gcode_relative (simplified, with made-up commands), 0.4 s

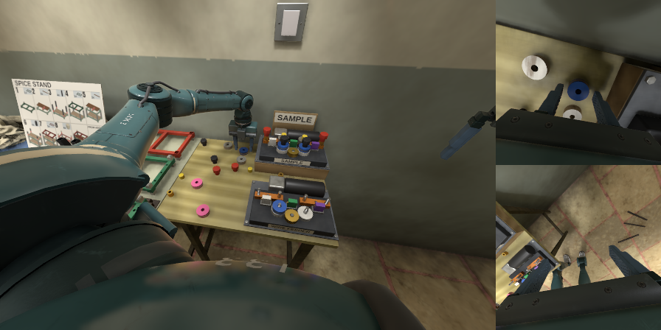R 546 -194 263, 0 0 -100, 0 -100 0, 110. L 558 399 28, 0 0 -100, 44 -90 0, 55. Base. Camera 96 48 479, 59 42 -69, 58 -81 0

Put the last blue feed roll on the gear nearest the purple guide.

T2 G91 G1 X0.5 Y0.1 Z-8.9 A0.0 B0.0 C-0.5 S55.3
